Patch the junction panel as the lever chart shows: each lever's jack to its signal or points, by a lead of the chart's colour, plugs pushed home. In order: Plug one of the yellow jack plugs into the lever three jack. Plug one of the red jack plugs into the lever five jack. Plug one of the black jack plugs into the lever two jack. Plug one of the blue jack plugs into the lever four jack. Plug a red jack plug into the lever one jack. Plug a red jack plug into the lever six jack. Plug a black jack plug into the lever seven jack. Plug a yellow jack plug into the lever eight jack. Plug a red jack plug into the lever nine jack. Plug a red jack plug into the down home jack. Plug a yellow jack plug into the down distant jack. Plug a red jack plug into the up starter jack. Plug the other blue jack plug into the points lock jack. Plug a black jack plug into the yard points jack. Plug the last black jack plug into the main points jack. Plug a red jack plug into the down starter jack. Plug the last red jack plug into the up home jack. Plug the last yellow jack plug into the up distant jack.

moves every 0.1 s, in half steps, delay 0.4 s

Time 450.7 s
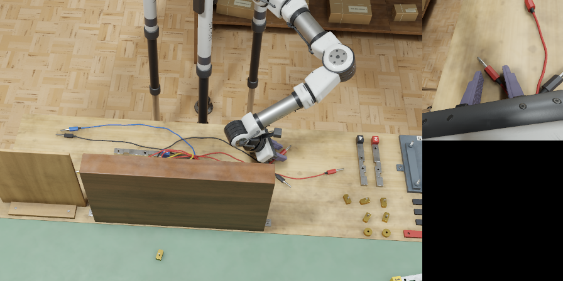C556 R573898504568571518525500403035e604819532

hold
hold
hold
R500500500500500500464
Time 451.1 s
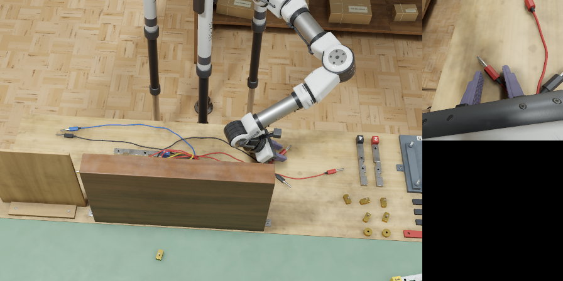C556 R573898504568571518525500403035e604819532

hold
hold
hold
hold
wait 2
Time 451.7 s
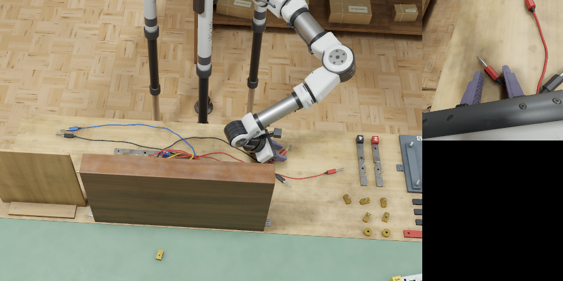C556 R573898504568571518525500403031e604819532

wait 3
R500484500
R500462500500502500500e503468500
R494434498500504500500e491424496
R481412496500508500500e470386490
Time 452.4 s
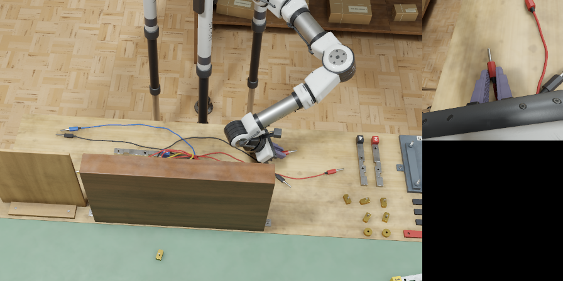C556 R573898504568571518525500403013e604819532

R450410491500518500500e440374484
R425420487500526500500e427398481
R410430484500532500500e429434483
R404434482500536500500
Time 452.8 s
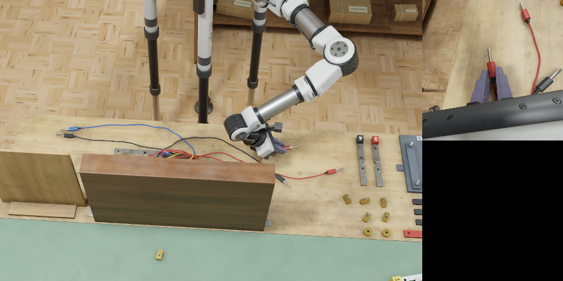C556 R572888504569571516523500403013e604811532

R404436482500536500500
R404436482500536500500
R403438481500536500500
R400442481500538500500
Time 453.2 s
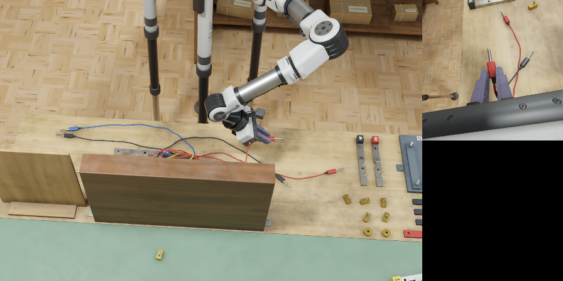C556 R556871501571571502503500400013e591790529

R395448481500540500500
R393452481500540500500
R391458480500540500500
R389462479499542502500
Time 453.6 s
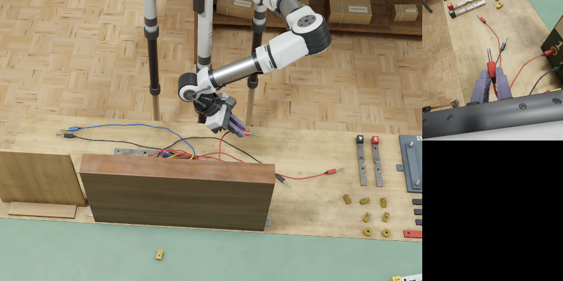C556 R535858497569571484477500403013e578783527

R387466479497544500500
R384470479499544502500
R382474478500544500500e440512498
R382478476499544502500
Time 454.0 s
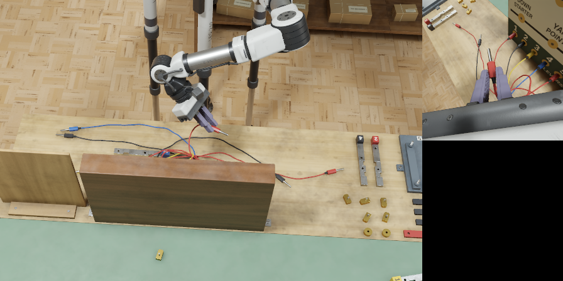C556 R512848492561571465450501414013e563779526

R382480478499544502500
R382478478499546502500
R380478477499546502500
R382480476499546502500
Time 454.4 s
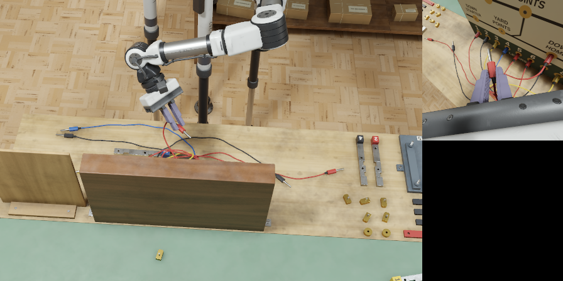C556 R487842488547571447425501434013e549779526

R390488471500546500500
R406500463499546502500e475528497
R440520454499544502500e509544481
R475536450499540502500e532542476
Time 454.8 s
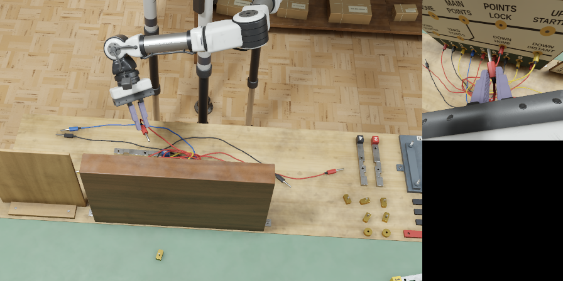C556 R465837483530571436409500458013e536780527

R496534458499528502500
R501524471499518502500
hold
R501506496
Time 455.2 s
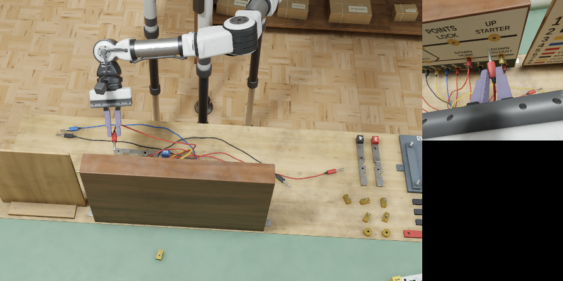C556 R445838475505571430400500493013e530786527

hold
hold
hold
hold
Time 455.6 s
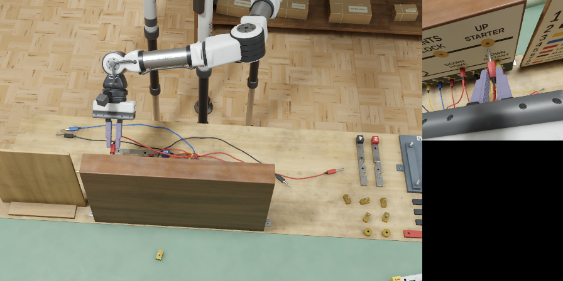C556 R445842470497571429400500505013e535790524

R501500491
R502500484503500500500
R501500481
R500500483500500500500
R499500487
R501500488
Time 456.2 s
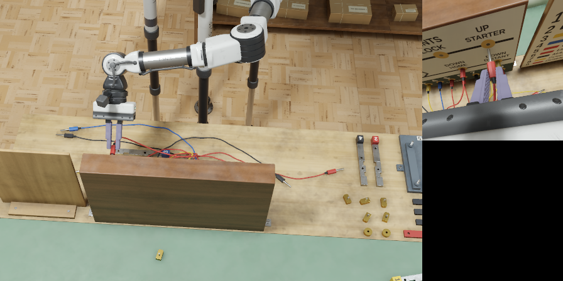C556 R445842469497571429400500504013e535790524

R501500491
hold
hold
R500500490
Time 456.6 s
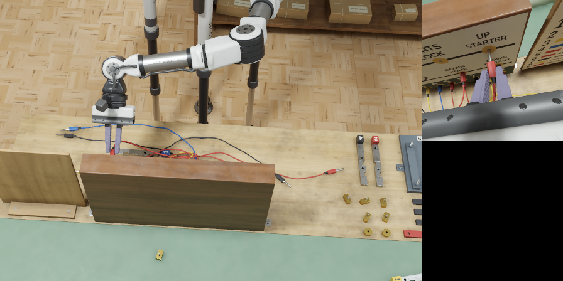C556 R445842466497571430400500505013e535791524

R500500480
R500502476
R501502471
R501502471
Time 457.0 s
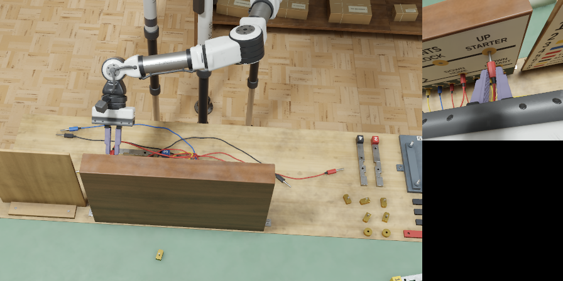C556 R445842465496571430400500505013e535791524

R501500468
R501502468
R500502476
hold
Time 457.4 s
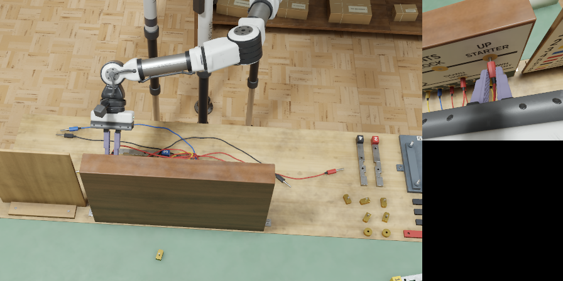C556 R445842461497572431400500505013e533792524

hold
R502500487
R502500497
R504500498
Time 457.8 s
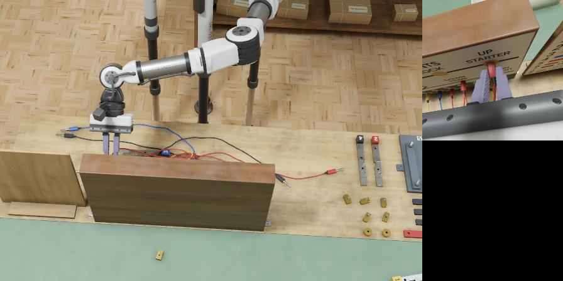C556 R444842459497572431400500504013e532793524

hold
R502500497
hold
R501500498500498500513
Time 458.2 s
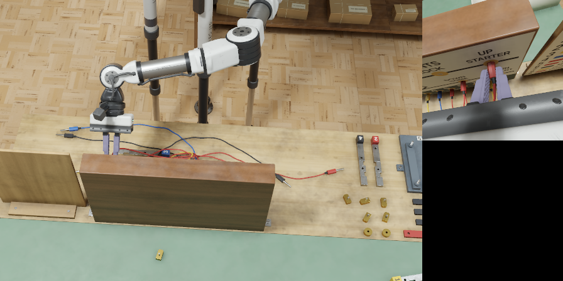C556 R444842459497571430400500504013e533793524

hold
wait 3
R500500500
R500498503
R501486513
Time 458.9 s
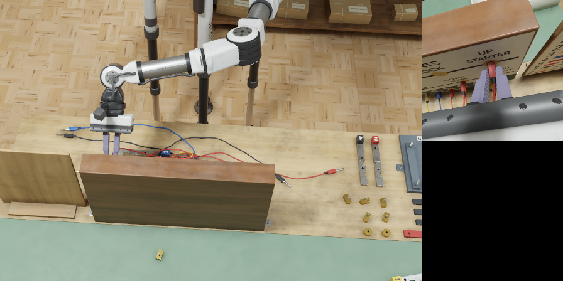C556 R444842459497571430400500504013e533793524

R499470529500502500500
R494450555500510500500
R487440579500520500500
R471460583498536499500
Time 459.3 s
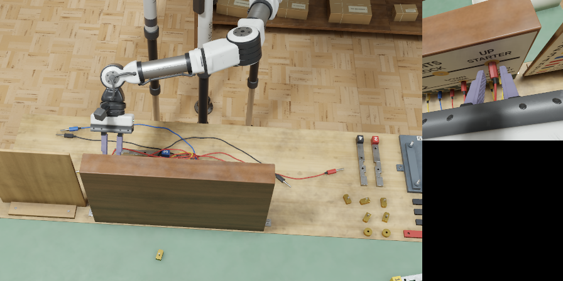C556 R445842459497571430400500504026e533793524

R456494577498552499500
R448524571500560500500
R446544570500562500518
R445564572500562500500
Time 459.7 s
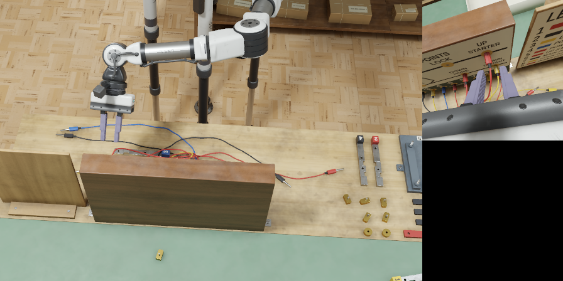C556 R444833469492571430401500511026e537786525

R446580570500562500500
R446594570500562503500e509558484
R446602570500562503500e499562487
R445606572500562500500e490566490
